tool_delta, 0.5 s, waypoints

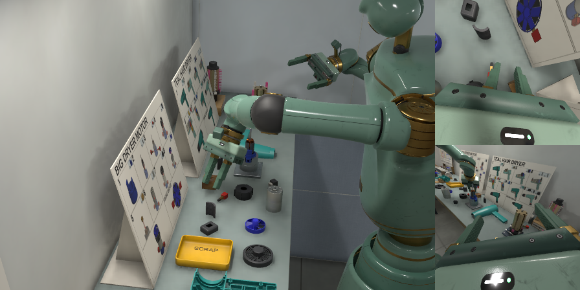R 302 667 1825, -86 7 -50, -48 -40 78, 110. L 7 807 1340, -35 85 -38, -73 0 68, 30. Base. Camera 851, 1 46 89, 100 -3 0

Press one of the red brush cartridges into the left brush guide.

R501500500 L488476486491469521500 B500500500
